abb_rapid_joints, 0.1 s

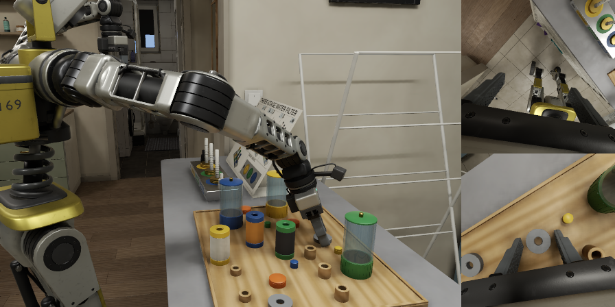R joints 57 84 -84 91 -119 54 73, 400 -568 23, 24 -31 -92, -79 -61 0, 55. L joints 135 50 -100 118 127 -98 68, 320 180 361, 0 0 -100, 0 -100 0, 110. Torso joints 478. Base. Camera -294 -958 414, 69 68 -25, 70 -71 0
T_ROB_R: MoveAbsJ [56.8,84.2,-83.7,90.8,-118.8,53.9,72.9], vmax, fine, tool0;
T_ROB_R: g_MoveTo 55.0;
T_ROB_L: MoveAbsJ [134.9,49.7,-100.2,117.6,126.8,-98.4,68.1], vmax, fine, tool0;
T_ROB_L: g_MoveTo 110.0;
Set_torso [477.7];
Set_base [0.0,0.0,0.0];

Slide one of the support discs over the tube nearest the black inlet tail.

T_ROB_R: g_MoveTo 35.2;
